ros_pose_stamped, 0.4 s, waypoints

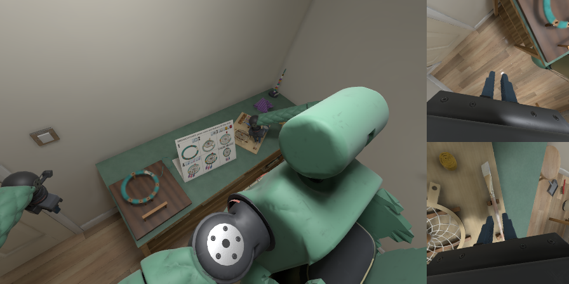R 497 -633 50, -28 -29 -91, -84 -38 38, 20. L 584 593 286, 0 0 -100, -75 -66 0, 15. Base. Camera 62 371 1130, 43 -49 -76, -61 -78 16
right_pose: {position: {x: 0.4965, y: -0.6327, z: 0.0497}, orientation: {x: 0.830, y: -0.519, z: -0.045, w: 0.202}}
right_gripper: {position: 0.0200}
left_pose: {position: {x: 0.5842, y: 0.5931, z: 0.2864}, orientation: {x: 0.910, y: -0.414, z: 0.001, w: 0.001}}
left_gripper: {position: 0.0146}
base: {forward: 0.0000, left: 0.0000, turn_left: 0.000}

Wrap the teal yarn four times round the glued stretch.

right_pose: {position: {x: 0.4908, y: -0.6389, z: 0.0318}, orientation: {x: 0.830, y: -0.519, z: -0.041, w: 0.201}}
left_pose: {position: {x: 0.5843, y: 0.5930, z: 0.2862}, orientation: {x: 0.910, y: -0.414, z: 0.001, w: 0.000}}
